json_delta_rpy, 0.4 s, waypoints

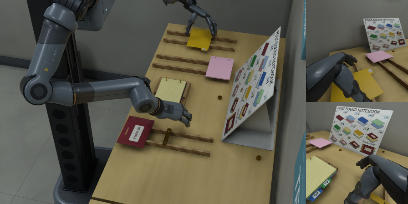R 382 -183 66, -8 47 -88, 100 9 -4, 96, tips 17 -12 122, 29 104 124, 6 106 125, -18 106 121. L 432 392 60, 5 -58 -81, -98 13 -15, 96, tips 17 16 120, 29 -109 122, 6 -110 123, -18 -110 120. Base. Camera 552 -1443 1288, -14 73 -67, 98 17 -2

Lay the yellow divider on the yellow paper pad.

{"right": {"position": {"x": 0.2, "y": 0.0, "z": 0.0}, "thumb": {"thumb_x": -0.1, "thumb_y": 0.1, "thumb_z": 0.0}, "index": {"index_x": -0.3, "index_y": 1.7, "index_z": 0.0}, "middle": {"middle_x": 0.0, "middle_y": -0.3, "middle_z": 0.0}, "ring": {"ring_x": 0.3, "ring_y": 0.8, "ring_z": 0.3}}, "left": {"position": {"x": -1.7, "y": -0.6, "z": -37.5}, "rotation": {"roll": 0.0, "pitch": 0.0, "yaw": 1.3}, "thumb": {"thumb_x": -0.1, "thumb_y": -0.9, "thumb_z": 0.5}, "index": {"index_x": 0.1, "index_y": 1.5, "index_z": 0.5}, "middle": {"middle_x": 0.0, "middle_y": 1.5, "middle_z": 0.5}, "ring": {"ring_x": -0.1, "ring_y": 1.3, "ring_z": 0.4}}, "base": {"forward": 0.1, "left": 0.0, "turn_left": 0.0}}
